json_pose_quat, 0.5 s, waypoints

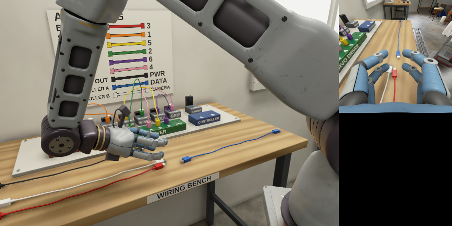R 666 -198 79, -64 -66 -39, -72 69 2, 30, tips 18 -23 147, 18 23 147, -18 23 147, -18 -23 147. Camera 481 345 376, 24 -91 -34, -97 -24 -4
{"arm": {"position": [0.666, -0.198, 0.079], "rotation": [0.511, 0.334, -0.764, 0.209], "gripper": 0.030, "thumb": [0.018, -0.023, 0.147], "index": [0.018, 0.023, 0.147], "middle": [-0.018, 0.023, 0.147], "ring": [-0.018, -0.023, 0.147]}}

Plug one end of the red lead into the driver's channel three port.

{"arm": {"position": [0.673, -0.188, 0.068], "rotation": [0.510, 0.331, -0.765, 0.213], "gripper": 0.020, "thumb": [0.018, -0.021, 0.147], "index": [0.018, 0.021, 0.147], "middle": [-0.018, 0.021, 0.147], "ring": [-0.018, -0.021, 0.147]}}
